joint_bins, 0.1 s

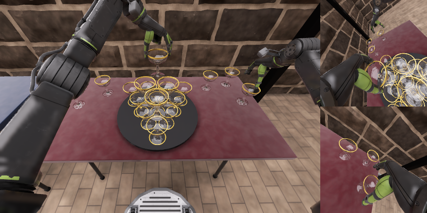R joints 72 52 -49 60 63 -70 7, 631 -473 166, 0 1 -100, 99 -10 0, 96, tips 16 -12 123, 24 105 124, 7 107 126, -10 40 66, -21 39 59. L joints 93 5 -48 43 81 -90 -35, 613 9 306, 0 0 -100, -32 95 0, 82, tips 15 0 125, 24 -97 126, 6 -97 125, -10 -42 56, -22 -42 51. Torso joints 297. Base. Head 0 48. Camera 102 -3 546, 67 0 -75, 0 -100 0

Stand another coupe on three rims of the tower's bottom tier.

126 125 129 115 128 134 121 255 128 128 128 128 128 128 128 128 128 128 128 128 128 128 128 120 130 128 133 128 130 124 178 128 128 128 128 128 128 128 128 128 128 128 128 128 128 128 128 128 128 128 128 128
